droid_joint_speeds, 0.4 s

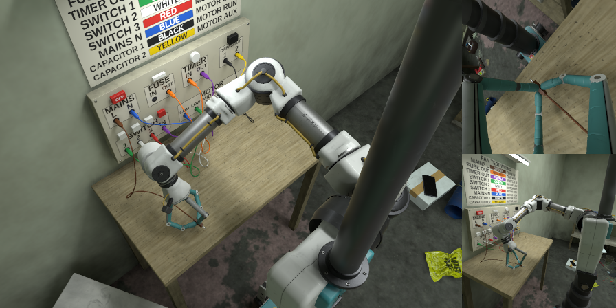R joints 107 9 -115 100 129 -77 64, 393 42 18, -50 -11 -86, 84 18 -51, 8, tips 0 -7 165, 10 5 167, -11 6 167. Torso joints 285. Base. Camera -17 295 1036, 44 -41 -80, -66 -75 1

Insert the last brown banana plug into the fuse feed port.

[0.04, 0.19, 0.34, -0.03, 0.00, -0.41, -1.10, 1.00, 0.000, 0.000, 0.000, 0.000, 0.000, 0.000, 0.000, 0.000, 0.000, 0.001, 0.000, 0.000, 0.000]
